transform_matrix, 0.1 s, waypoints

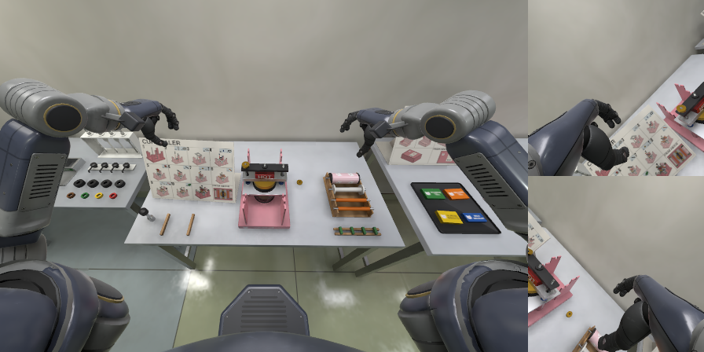R 515 -265 1161, 22 6 -97, 94 26 23, 80, tips 15 -2 124, 23 92 126, 6 95 125, -10 40 66, -21 39 60. L 503 269 1194, 25 -7 -97, -93 25 -26, 42, tips 16 -18 124, 24 -75 125, 6 -76 125, -10 -40 66, -21 -39 60. Base. Head 0 52. Camera 107 0 1510, 61 0 -79, 0 -100 0
right matrix: -0.266 0.938 0.221 0.515 0.964 0.259 0.061 -0.265 0.000 0.229 -0.973 1.161; gripper: 0.080; thumb: 0.015 -0.002 0.124; index: 0.023 0.092 0.126; middle: 0.006 0.095 0.125; ring: -0.010 0.040 0.066; little: -0.021 0.039 0.060
left matrix: -0.256 -0.934 0.250 0.503 -0.967 0.247 -0.069 0.269 0.003 -0.259 -0.966 1.194; gripper: 0.042; thumb: 0.016 -0.018 0.124; index: 0.024 -0.075 0.125; middle: 0.006 -0.076 0.125; ring: -0.010 -0.040 0.066; little: -0.021 -0.039 0.060
base: 0.000 0.000 0.000
head: 0.000 0.908

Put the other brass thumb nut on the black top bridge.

right matrix: -0.254 0.936 0.244 0.543 0.967 0.246 0.062 -0.251 -0.002 0.251 -0.968 1.092; gripper: 0.065; thumb: 0.015 0.006 0.124; index: 0.023 0.091 0.126; middle: 0.006 0.089 0.125; ring: -0.010 0.040 0.067; little: -0.022 0.039 0.061
left matrix: -0.261 -0.933 0.248 0.503 -0.965 0.253 -0.067 0.269 0.000 -0.256 -0.967 1.193; thumb: 0.015 -0.018 0.124; middle: 0.006 -0.075 0.125
base: 0.000 0.001 0.000
head: -0.003 0.906
